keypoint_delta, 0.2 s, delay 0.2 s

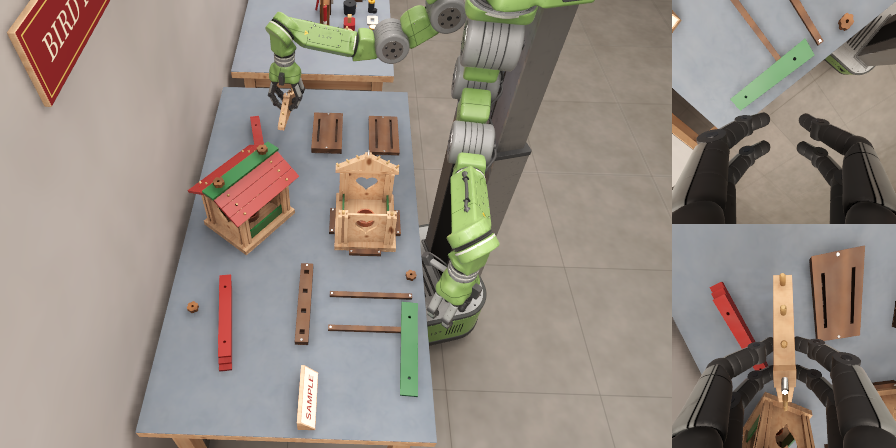R -138 1088 1352, -1 100 0, 98 1 -17, 14, tips 18 -14 146, 18 16 146, -18 15 146, -18 -15 146. L 263 1051 600, 0 100 -1, 67 1 74, 31, tips 18 24 146, 18 -24 146, -18 -24 146, -18 24 146. Base. Camera 1254, 1 78 62, 100 -1 0

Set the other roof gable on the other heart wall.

R498414442516500496489500506t500517492i500474487m500475488r500524488 L500500500502500503496500496t500500500i500500500m500499500r500500500 B500500500
